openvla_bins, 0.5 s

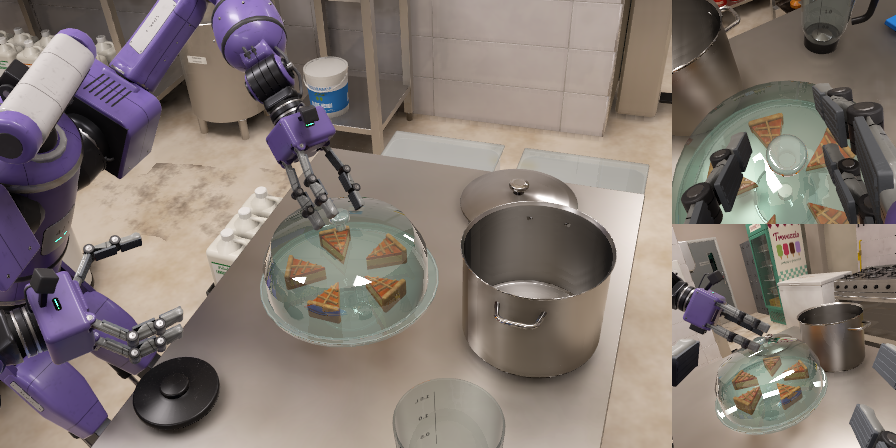R -238 75 994, 85 -34 41, 50 77 -39, 128. L 4 -32 1224, 48 87 -12, -77 35 -54, 61. Camera 980, -10 -78 -62

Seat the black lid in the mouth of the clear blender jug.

121 134 141 109 123 120 255 126 108 115 128 127 127 120
